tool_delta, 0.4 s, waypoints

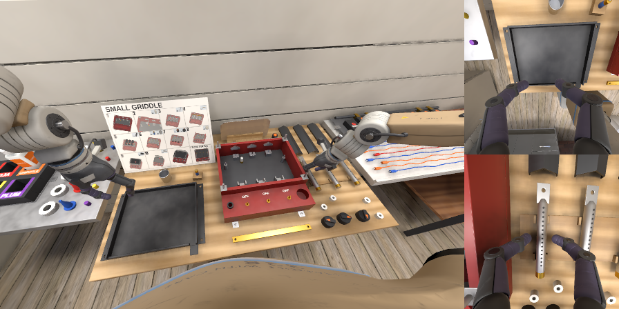R 351 567 381, -4 97 26, 99 0 15, 34, tips 0 -26 146, 0 25 146. L -315 400 187, 0 100 0, 99 0 15, 44, tips 0 31 146, 0 -30 147. Base. Camera 1454, 0 77 64, 100 0 0

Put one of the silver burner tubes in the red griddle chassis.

R493500521500500500501t500500500i500500500 L500500500500500500500t500500500i500499500 B500500500
